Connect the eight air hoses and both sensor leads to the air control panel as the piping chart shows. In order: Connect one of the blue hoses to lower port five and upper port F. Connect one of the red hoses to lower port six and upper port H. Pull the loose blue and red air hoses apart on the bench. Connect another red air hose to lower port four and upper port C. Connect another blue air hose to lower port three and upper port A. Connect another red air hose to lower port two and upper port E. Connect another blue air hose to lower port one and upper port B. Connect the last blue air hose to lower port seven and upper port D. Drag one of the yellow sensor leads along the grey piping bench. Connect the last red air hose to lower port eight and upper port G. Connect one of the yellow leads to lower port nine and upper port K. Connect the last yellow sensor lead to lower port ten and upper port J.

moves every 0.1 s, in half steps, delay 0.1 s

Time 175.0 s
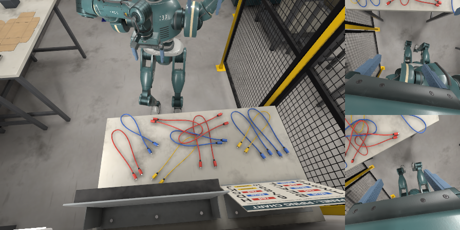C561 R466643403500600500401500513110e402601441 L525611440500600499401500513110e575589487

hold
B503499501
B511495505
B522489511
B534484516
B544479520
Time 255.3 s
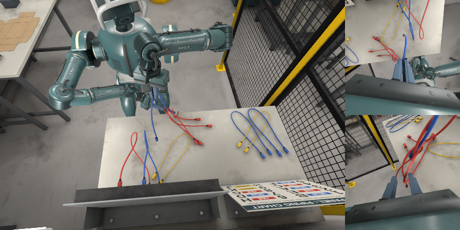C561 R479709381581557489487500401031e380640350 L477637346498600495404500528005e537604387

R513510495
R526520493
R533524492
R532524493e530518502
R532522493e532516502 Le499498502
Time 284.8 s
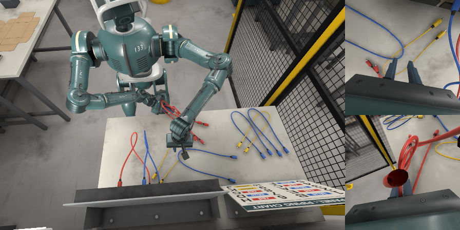C561 R493718379581557489487500401006e392649351 L502701314500600494400500496028e541629377

L508452544498492499500
L510428565496488500500
L510418579496486500500
L511420592496484498500e544464570
L508432602496482498500e542470574
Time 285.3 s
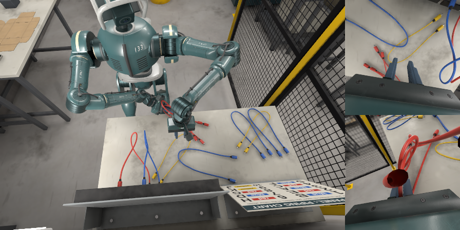C561 R493718379581557489487500401006e392649351 L503685328501600491401500487028e549623387

L502456614498480499500e542486574
L497480621498480499500e542502569
L493504615498482499500e535510560
L490518602498486499500e528514547
L493520574500490500500e518514531
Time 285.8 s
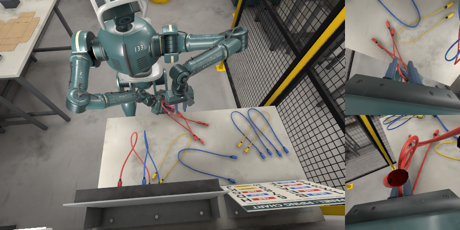C561 R493718379581557489487500401006e392649351 L502679357504599487404500472028e560621406

L495514547500494500500e509508518
L497508525500496500500
L498504513
hold
hold
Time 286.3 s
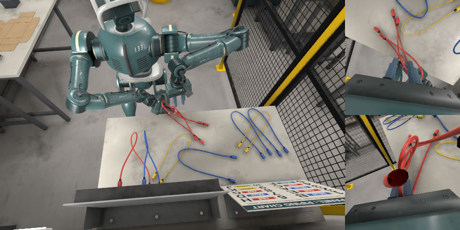C561 R493718379581557489487500401006e392649351 L501681366505599486405500467028e563623411

hold
L499500502
hold
L500500500
hold
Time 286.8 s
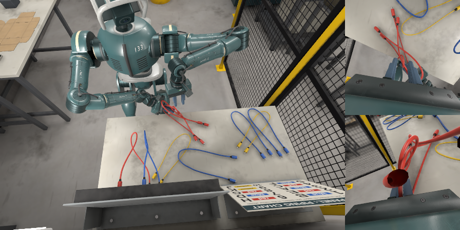C561 R493718379581557489487500401006e392649351 L501681367504599487405500468028e563623411

hold
hold
L489518513502496501500
L479536525502494501500
L473546532500492500500
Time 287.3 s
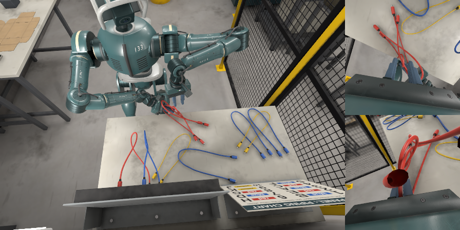C561 R493718379581557489487500401006e392649351 L500683368504599488406500466028e563623410

L473548529500494500500
L482548518502496501500
L491546505502498501500
L497542496
L499538497e495508487
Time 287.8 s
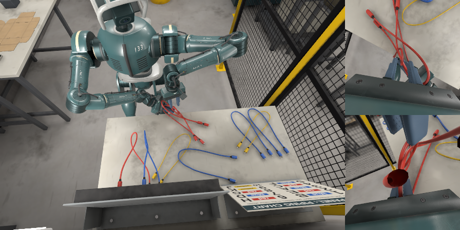C561 R493718379581557489487500401006e392649351 L495696373505599488408501462028e560624404

L501522498e498502495
hold
L500500500
hold
L500500500500500500472
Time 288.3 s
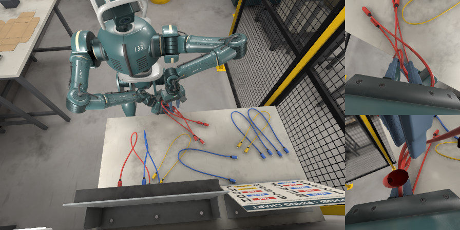C561 R493718379581557489487500401006e392649351 L495700372505599488408500462028e560625402

hold
hold
hold
hold
hold
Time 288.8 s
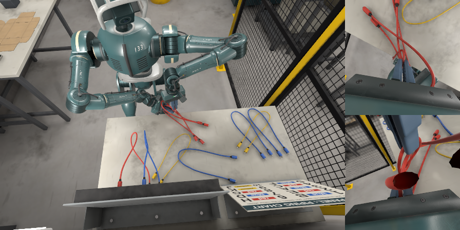C561 R493718379581557489487500401006e392649351 L495700372505599488408500462005e560625402

hold
hold
hold
hold
hold
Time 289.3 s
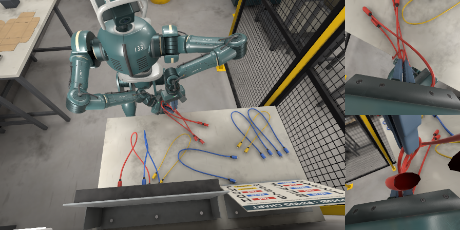C561 R493718379581557489487500401006e392649351 L495700372505599488408500462005e560625402

hold
R500500500498500499512
hold
hold
hold
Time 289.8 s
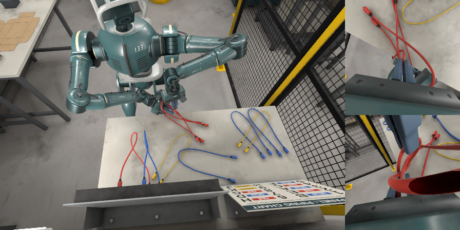C561 R493718379581557489487500401018e392649351 L495700372505599488408500462005e560625402

hold
R490494502
R479486503
R472480502
R471480504
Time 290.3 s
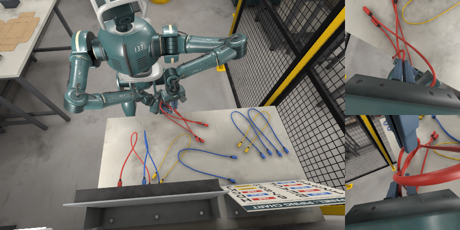C561 R490717379581557489487500401018e390648350 L495700372505599488408500462005e560625402

R480486504
hold
hold
R503500499500500500483
R500500500
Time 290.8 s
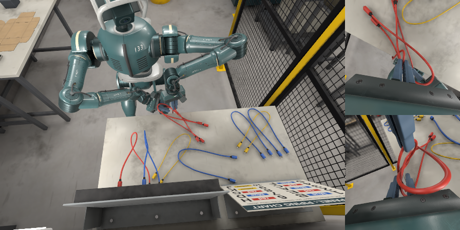C561 R487714380581557489487500401018e386646350 L495700372505599488408500462005e560625402

hold
R500500500
hold
hold
hold
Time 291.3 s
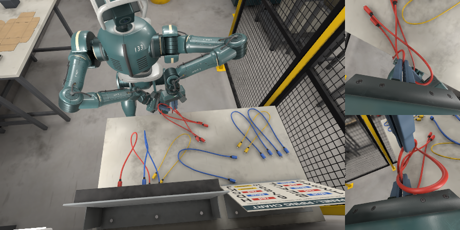C561 R487714380581557489487500401005e387646350 L495700372505599488408500462005e560625402

hold
hold
hold
hold
hold
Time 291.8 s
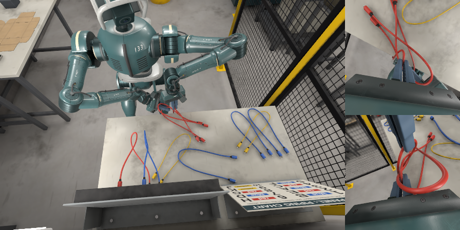C561 R487714380581557489487500401005e387646350 L495700372505599488408500462005e560625402

hold
hold
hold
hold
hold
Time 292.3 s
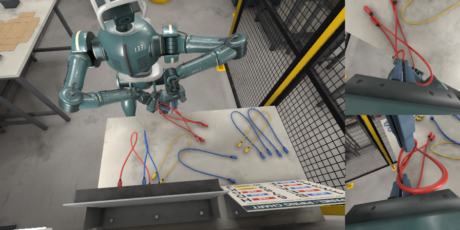C561 R487714380581557489487500401005e387646350 L495700372505599488408500462005e560625402

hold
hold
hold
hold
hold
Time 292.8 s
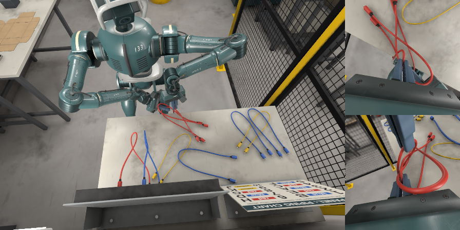C561 R487714380581557489487500401005e387646350 L495700372505599488408500462005e560625402

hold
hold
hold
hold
L503482499502500501500
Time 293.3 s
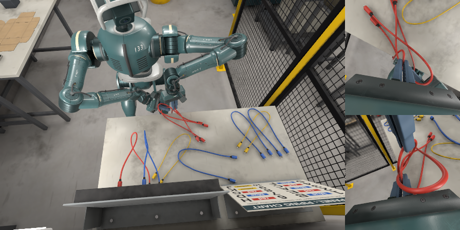C561 R487714380581557489487500401005e387646350 L495700372505599488408500462005e560625402

L504464495505500503500
L507446490507500504500
L508436488510500503500
L509430487512500503500
L508426484512500503500
